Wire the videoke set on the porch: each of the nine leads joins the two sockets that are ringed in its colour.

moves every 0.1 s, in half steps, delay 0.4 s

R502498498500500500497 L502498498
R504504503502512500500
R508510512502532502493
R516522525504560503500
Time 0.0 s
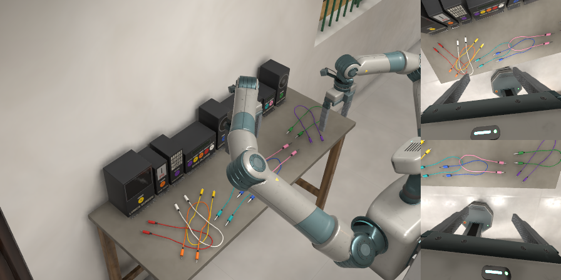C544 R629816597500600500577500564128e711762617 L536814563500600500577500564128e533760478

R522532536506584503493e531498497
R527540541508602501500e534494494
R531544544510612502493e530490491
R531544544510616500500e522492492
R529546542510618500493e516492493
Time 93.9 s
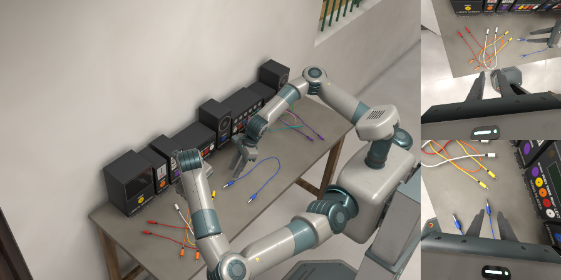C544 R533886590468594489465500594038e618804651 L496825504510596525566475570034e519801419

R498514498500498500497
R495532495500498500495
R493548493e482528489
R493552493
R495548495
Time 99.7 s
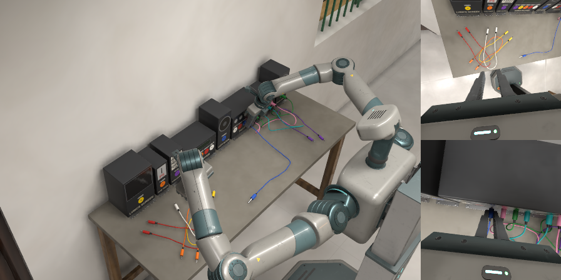C544 R555888674477595521568500573013e653804671 L497825504510596525566475570034e519801419

R504500503
R506500501
hold
R504498501
hold
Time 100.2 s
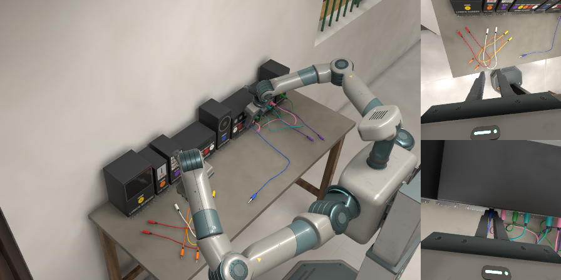C544 R554888674478595520568500573013e651805670 L497825504510596525566475570034e519801420

hold
hold
R504498501502500500512
hold
hold
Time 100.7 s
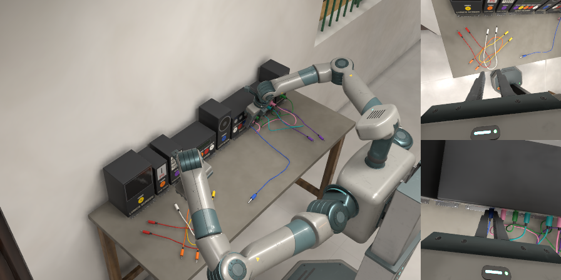C544 R554889674476595522568500573013e652805671 L496825504510596525566475570034e519801419

hold
R505486495500498500500
R510466488500494500500
R514446466500486500500
R516434434500474500500
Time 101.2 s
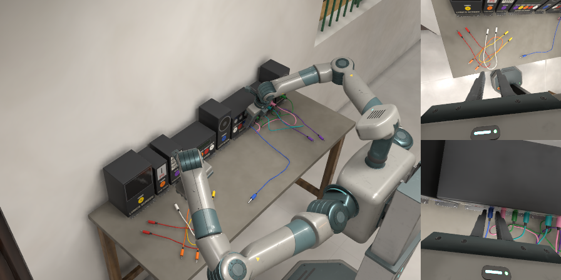C544 R555889674476594523568500573025e653805671 L497825504510596525566475570034e519801419

R514440403500466502503
R508462379500458500500e499472494
R504482365498456500500e485480491
R500494356498454500500e474486489
R500496354498454500503
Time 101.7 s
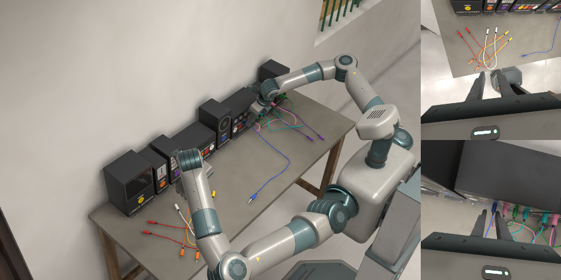C544 R556880668474594521561500579025e655801671 L497825504510596525566475570034e519801419

R500498354500454500500
R500498354500454500500
R500498354498454500500
R500498354498454502504
R500498354498454502500e438494470
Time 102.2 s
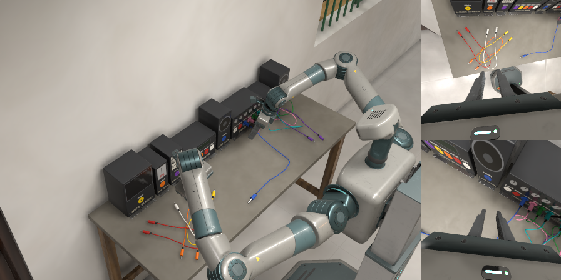C544 R556877640469594512535500594031e653796669 L497825504510596525566475570034e519801419

R502498354498454502500
R502498354500454500500
R502498352500454500503
R501500352498452500500
R503512358498444500500
